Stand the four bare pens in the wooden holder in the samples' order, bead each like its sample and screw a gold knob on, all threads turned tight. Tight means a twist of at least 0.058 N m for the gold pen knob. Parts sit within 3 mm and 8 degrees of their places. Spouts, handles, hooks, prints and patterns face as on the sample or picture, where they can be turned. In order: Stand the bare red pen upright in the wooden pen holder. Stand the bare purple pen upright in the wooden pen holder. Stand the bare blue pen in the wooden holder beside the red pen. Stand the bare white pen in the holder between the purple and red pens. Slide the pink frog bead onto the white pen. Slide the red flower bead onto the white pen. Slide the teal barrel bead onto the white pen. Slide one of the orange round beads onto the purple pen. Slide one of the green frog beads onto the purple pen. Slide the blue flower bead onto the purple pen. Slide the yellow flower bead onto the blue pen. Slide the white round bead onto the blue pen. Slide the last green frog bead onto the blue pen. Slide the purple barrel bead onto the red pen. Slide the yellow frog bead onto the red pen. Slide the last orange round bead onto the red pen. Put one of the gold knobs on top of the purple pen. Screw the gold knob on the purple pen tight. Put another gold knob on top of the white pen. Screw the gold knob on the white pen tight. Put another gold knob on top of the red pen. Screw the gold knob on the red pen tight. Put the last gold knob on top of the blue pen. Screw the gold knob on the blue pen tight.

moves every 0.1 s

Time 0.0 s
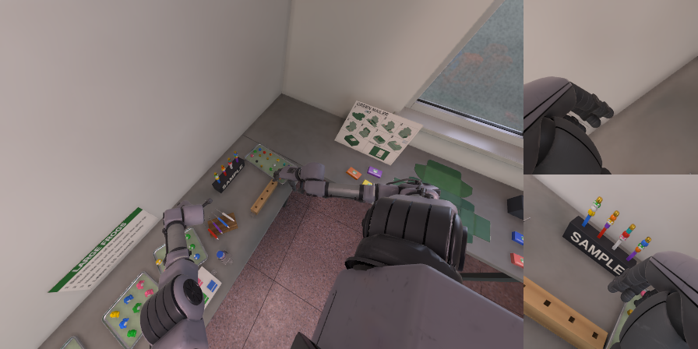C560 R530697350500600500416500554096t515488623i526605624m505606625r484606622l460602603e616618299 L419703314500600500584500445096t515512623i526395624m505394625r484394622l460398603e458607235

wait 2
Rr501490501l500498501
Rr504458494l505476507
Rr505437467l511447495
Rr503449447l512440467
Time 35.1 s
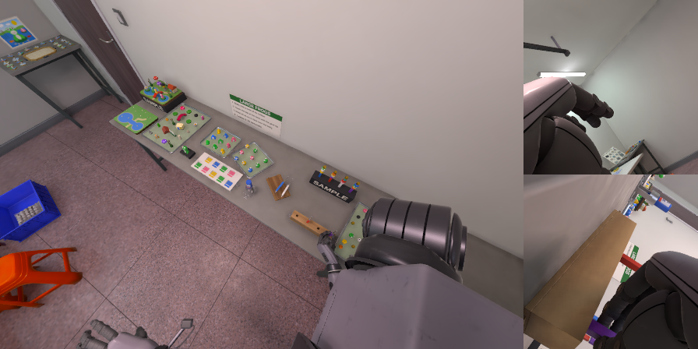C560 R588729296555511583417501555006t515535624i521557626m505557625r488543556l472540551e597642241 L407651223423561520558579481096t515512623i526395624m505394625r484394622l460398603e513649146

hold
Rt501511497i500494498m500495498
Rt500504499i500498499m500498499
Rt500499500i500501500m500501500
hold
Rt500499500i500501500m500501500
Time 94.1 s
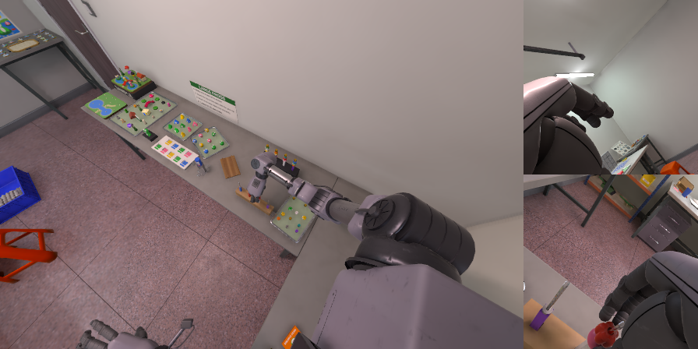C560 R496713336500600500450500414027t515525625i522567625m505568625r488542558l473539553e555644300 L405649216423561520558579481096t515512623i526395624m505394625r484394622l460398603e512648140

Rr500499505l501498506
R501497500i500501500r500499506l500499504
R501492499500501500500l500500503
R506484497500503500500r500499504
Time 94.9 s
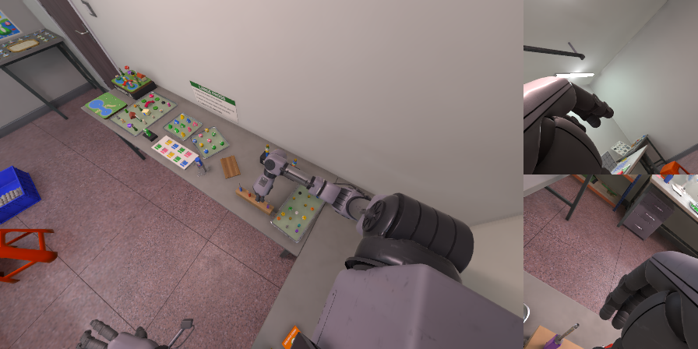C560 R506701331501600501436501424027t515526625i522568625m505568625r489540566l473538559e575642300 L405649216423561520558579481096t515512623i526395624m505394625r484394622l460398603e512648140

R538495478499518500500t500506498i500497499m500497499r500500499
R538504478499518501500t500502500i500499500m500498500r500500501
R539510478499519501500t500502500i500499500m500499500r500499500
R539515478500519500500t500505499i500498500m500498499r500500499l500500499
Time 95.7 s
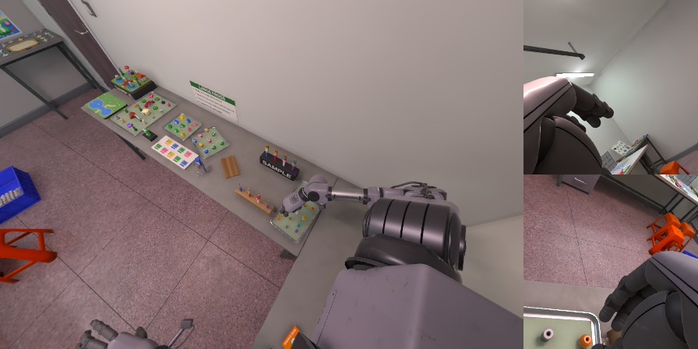C560 R537712313500600500406500467022t515528624i522565625m505565625r489540566l473538560e617619292 L405649216423561520558579481096t515512623i526395624m505394625r484394622l460398603e512648140

R533526482500518500500
R531528483500517500500
R526528485501516500500
R519525489501514500500
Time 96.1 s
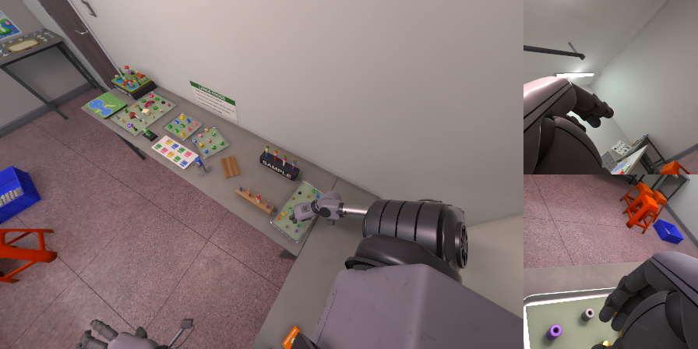C560 R549723306500600500400500491022t515528624i522565625m505565625r489540566l473538560e622620278 L405649216423561520558579481096t515512623i526395624m505394625r484394622l460398603e512648140

R512519493500510500500
R506512497500505500500
hold
hold
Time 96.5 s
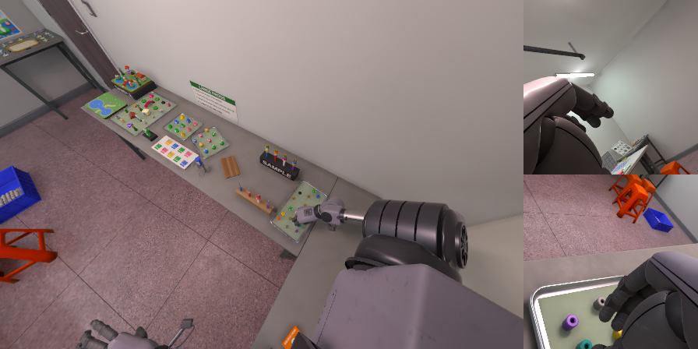C560 R552727305500600500400500498022t515528624i522565625m505565625r489540566l473538560e622622273 L405649216423561520558579481096t515512623i526395624m505394625r484394622l460398603e512648140

hold
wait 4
R500504501
R500509501500501500500
R499517500
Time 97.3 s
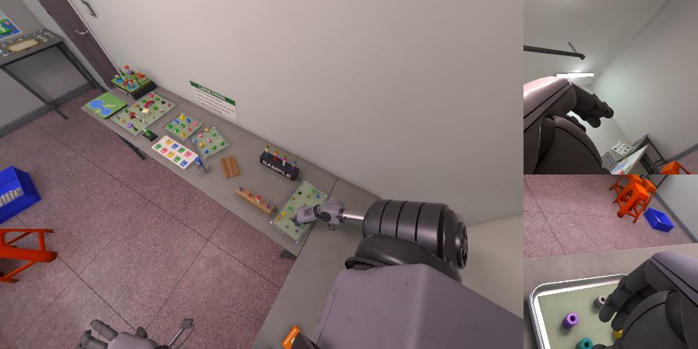C560 R551729306500600500400500498022t515528624i522565625m505565625r489540566l473538560e621623272 L405649216423561520558579481096t515512623i526395624m505394625r484394622l460398603e512648140

R500522500
R499522500
R500519500
R500514500
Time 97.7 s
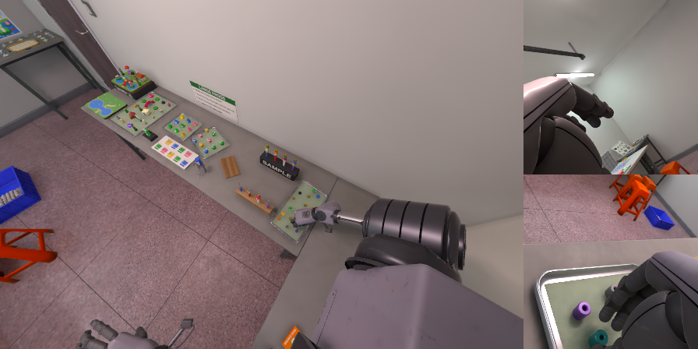C560 R551738305500600500400500498022t515528624i522565625m505565625r489540566l473538560e615630270 L405649216423561520558579481096t515512623i526395624m505394625r484394622l460398603e512648140

R501509500500500499500
R500504500
hold
hold
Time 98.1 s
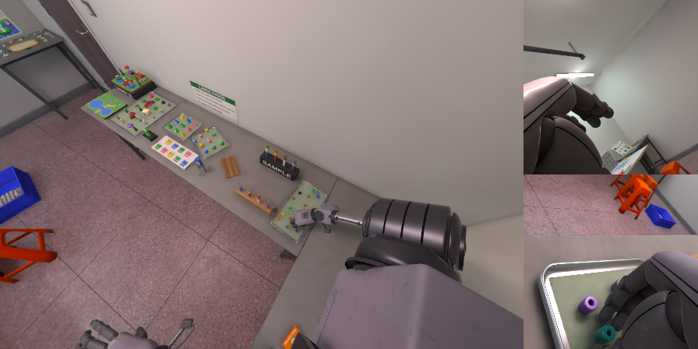C560 R551740305500600500400500498022t515528624i522565625m505565625r489540566l473538560e613631270 L405649216423561520558579481096t515512623i526395624m505394625r484394622l460398603e512648140

Rt500502500i500499500m500498500
Rt500505500i500496500m500495500
Rm500495500
Rt500504500i500496500m500494500
Rt500504500i500496500m500494500
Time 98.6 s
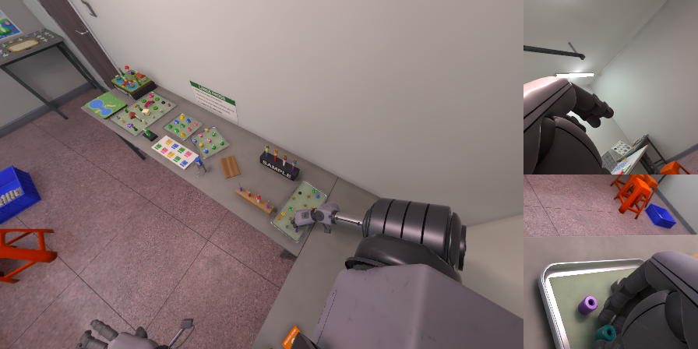C560 R551740305500600500400500498013t515533624i522561625m505560626r489540566l473538560e613631270 L405649216423561520558579481096t515512623i526395624m505394625r484394622l460398603e512648140

Rt500504500i500496500m500494500
Rt500499500i500495500m500497500
Rt500502499i500499500m500498499
Rt500508498i500498499m500497498r500500498l500500498
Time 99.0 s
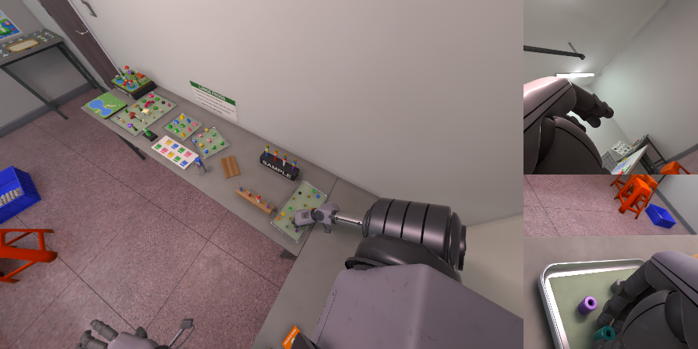C560 R551740305500600500400500498010t515532625i521558626m505556626r489540566l473538560e613631270 L405649216423561520558579481096t515512623i526395624m505394625r484394622l460398603e512648140

Rt501513496i500497498m500496497r500500497
Rt501513496i500496498m500495497r500500497l500500497
Ri500494498m500494497r500500497
Rr500500497l500500498
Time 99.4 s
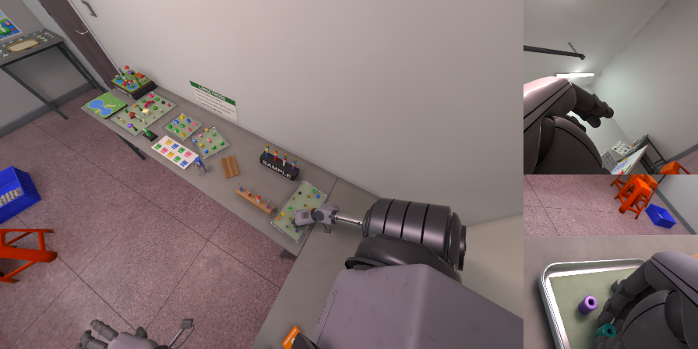C560 R551740305500600500400500498007t516536624i522559625m505556625r489540563l473538557e613631270 L405649216423561520558579481096t515512623i526395624m505394625r484394622l460398603e512648140

Rt500510497r500500497l500500498
Rr500500497l500500498
R500499500
R499495501r500501497l500501498
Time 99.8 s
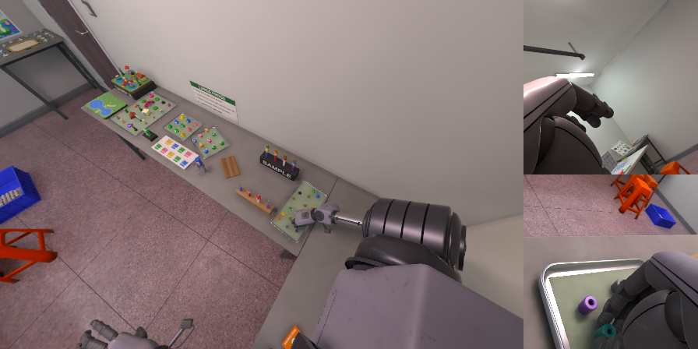C560 R551740305500600500400500498007t515536624i521559625m505556625r489540559l473538555e613631270 L405649216423561520558579481096t515512623i526395624m505394625r484394622l460398603e512648140

R496490502500498500500
R491481506500495500500
R485473509500492500500r500501499l500501498
R478466513500487500500
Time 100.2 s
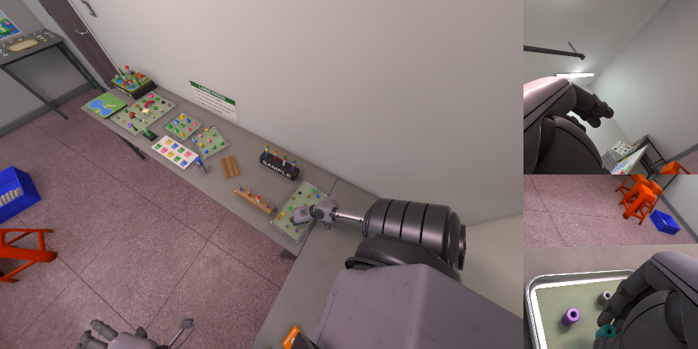C560 R548733308501600500400501492007t515536624i521559625m505556625r488541557l473539553e616628273 L405649216423561520558579481096t515512623i526395624m505394625r484394622l460398603e512648140

R473465515500484500500
R469465517500482501500r500502499l500501499
R469467517500482501500
R469468517499481500500
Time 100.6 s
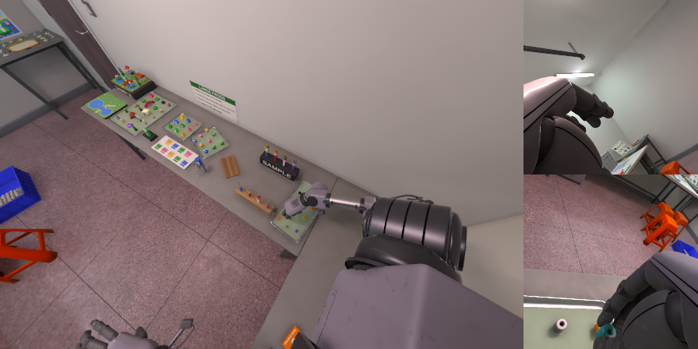C560 R536718314500600501405500468007t515536624i521559625m505556625r488543556l472540551e614626286 L405649216423561520558579481096t515512623i526395624m505394625r484394622l460398603e512648140

R468469518499481500500
R465470519500481500500
R464471520500482500500
R464474520500482500500
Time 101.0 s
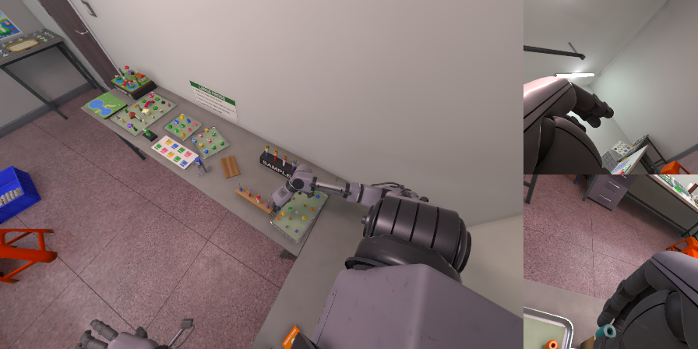C560 R522705322500600500418500443007t515536624i521559625m505556625r488543556l472540551e604629297 L405649216423561520558579481096t515512623i526395624m505394625r484394622l460398603e512648140

R464476520499482500500
R462479520499481500500
R461483522500481500500
R463492521500482500500
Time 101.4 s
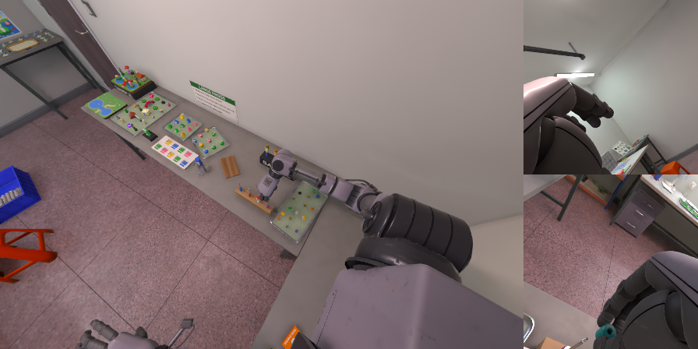C560 R506697331500600500436500423007t515536624i521559625m505556625r488543556l472540551e582638302 L405649216423561520558579481096t515512623i526395624m505394625r484394622l460398603e512648140

R468500517500484500500
R477505512500488500500
R486506507501492499500
R494505503
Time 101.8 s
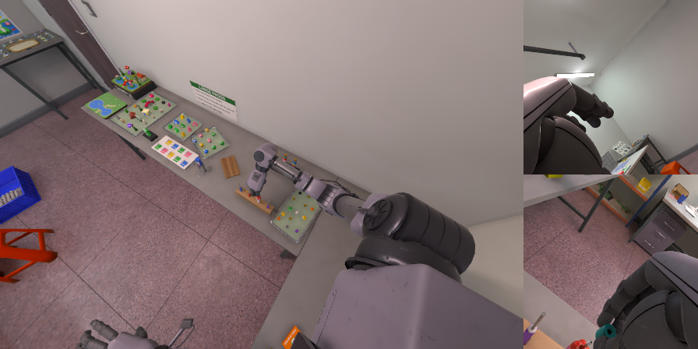C560 R496698337500600500451500413007t515536624i521559625m505556625r488543556l472540551e561642303 L405649216423561520558579481096t515512623i526395624m505394625r484394622l460398603e512648140

R498502501500499500500
hold
hold
R500502499
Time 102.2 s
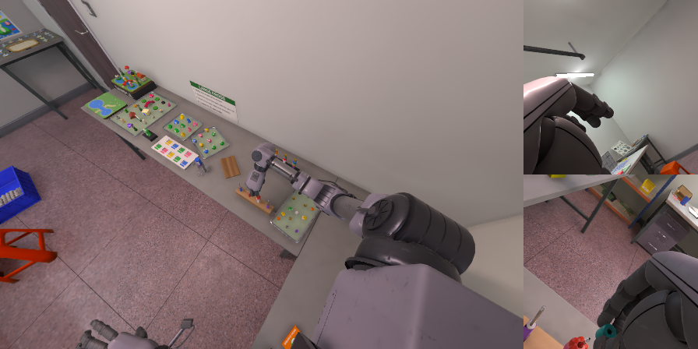C560 R496698337500600500452499412007t515536624i521559625m505556625r488543556l472540551e560642303 L405649216423561520558579481096t515512623i526395624m505394625r484394622l460398603e512648140

R501504498
R502507498
R503509499501500500500
R502512499
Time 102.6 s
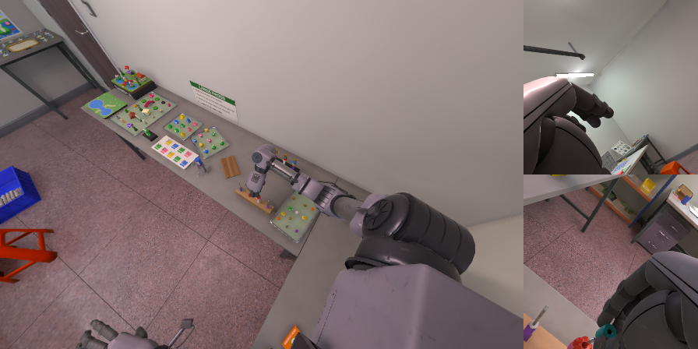C560 R496701336500600500452500412007t515536624i521559625m505556625r488543556l472540551e560643302 L405649216423561520558579481096t515512623i526395624m505394625r484394622l460398603e512648140

R501514499
R500515500
R500515500
R500512500
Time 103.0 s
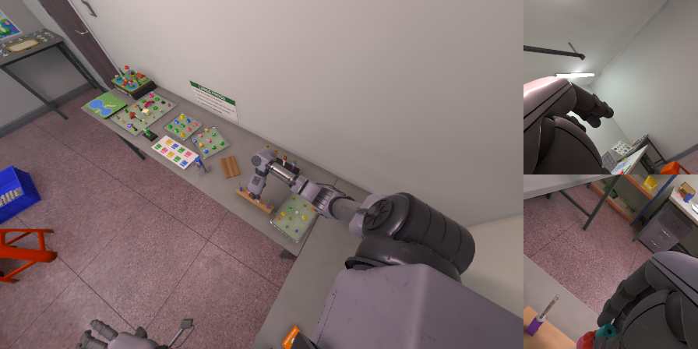C560 R497707336500600500452500412007t515536624i521559625m505556625r488543556l472540551e558644301 L405649216423561520558579481096t515512623i526395624m505394625r484394622l460398603e512648140

R500508500
hold
hold
hold
hold
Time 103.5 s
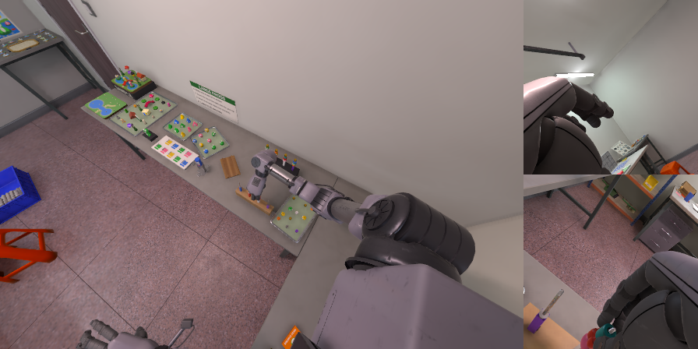C560 R497709336500600501452500412007t515536624i521559625m505556625r488543556l472540551e557644301 L405649216423561520558579481096t515512623i526395624m505394625r484394622l460398603e512648140

hold
Rt501505499i500497499m500497499
Rt500499500i500499500m500499500
Ri500501500m500501500
Ri500501500
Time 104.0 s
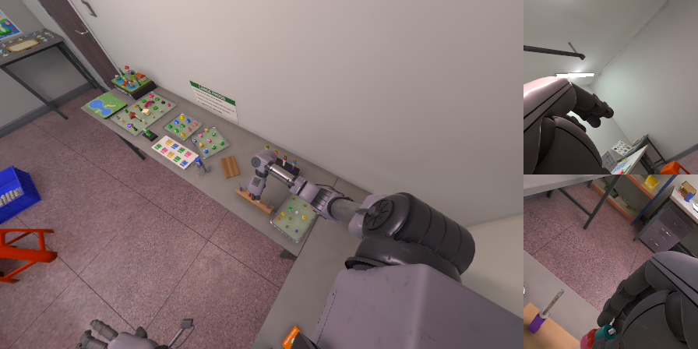C560 R497709336500600501452500412010t515533624i522559625m505557625r488543556l472540551e557644301 L405649216423561520558579481096t515512623i526395624m505394625r484394622l460398603e512648140

Rt500500499i500502500m500502500
Rt500499500
Rt500496500i500505500m500505500
Ri500504500
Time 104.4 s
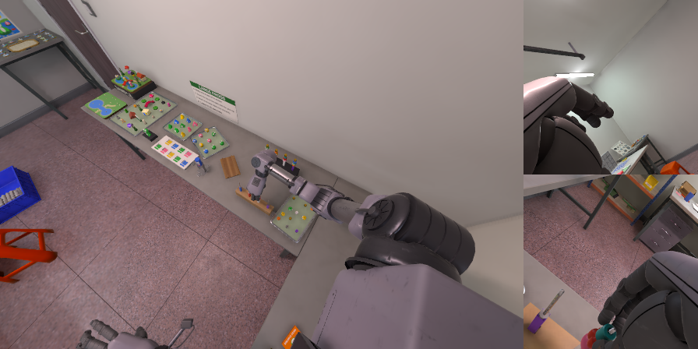C560 R497709336500600501452500412015t515531624i522563625m505560625r488543556l472540551e557644301 L405649216423561520558579481096t515512623i526395624m505394625r484394622l460398603e512648140

Ri500502500m500504500r500499502l500499502
Rm500503500r500499505l500499504
Rr500499505l500499504
Rr500499505l500499505
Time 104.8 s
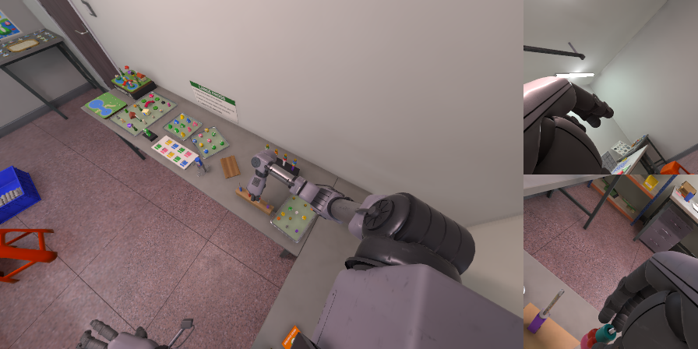C560 R497709336500600501452500412019t515530624i522564625m505564625r488542560l473539555e557644301 L405649216423561520558579481096t515512623i526395624m505394625r484394622l460398603e512648140

Ri500501500r500499505l500499504
Rr500499504l500499504
Rr500499503
R500498501r500499502
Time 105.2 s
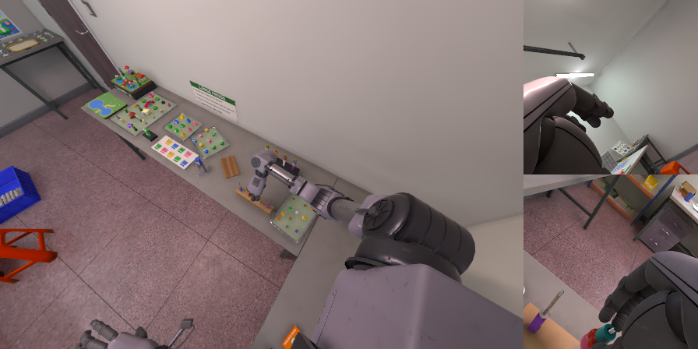C560 R497709336500600500452500412020t515530624i522565625m505564625r489541565l473538559e557644301 L405649216423561520558579481096t515512623i526395624m505394625r484394622l460398603e512648140

R500494500
R503486500
R508479499
R518477499
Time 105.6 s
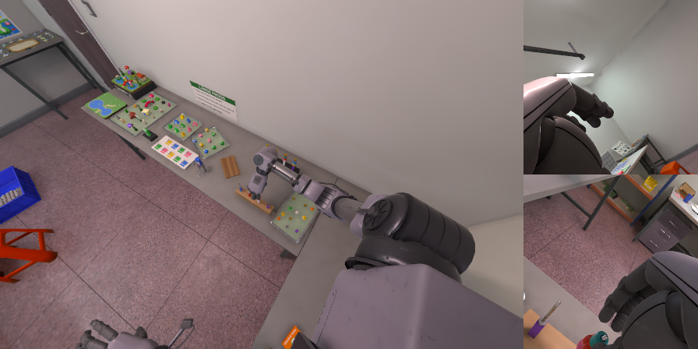C560 R499702336500600501452501412020t515530624i522565625m505564625r489540566l473538560e561643302 L405649216423561520558579481096t515512623i526395624m505394625r484394622l460398603e512648140

R530481498
R540490497499499499500t500497500i500503500m500503500
R547499496499498499500
R548506495
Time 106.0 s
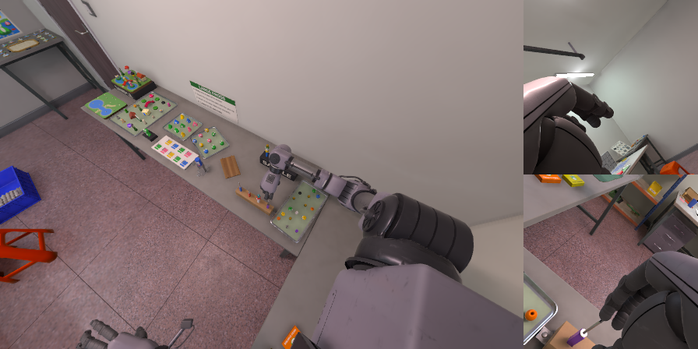C560 R516699335501600501453501412025t515527624i522567625m505567625r489540566l473538560e580637305 L405649216423561520558579481096t515512623i526395624m505394625r484394622l460398603e512648140

R549510495500499500500
R548512496500498500500
R548513496
R549515496499499500500
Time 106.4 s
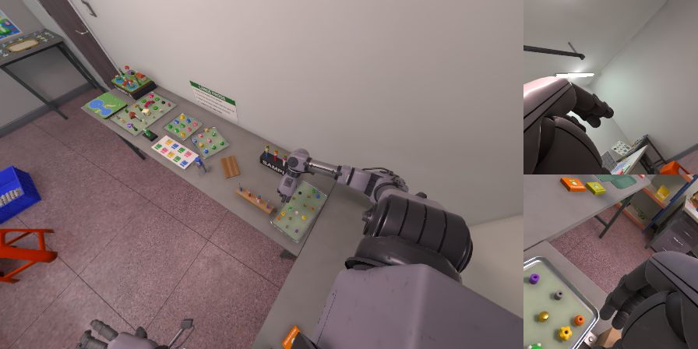C560 R536704333501600501455501411026t515527624i522568625m505567625r489540566l473538560e598626307 L405649216423561520558579481096t515512623i526395624m505394625r484394622l460398603e512648140

R548516496499499500500
R548517496500498500500
R547518496
R546521496500499500500
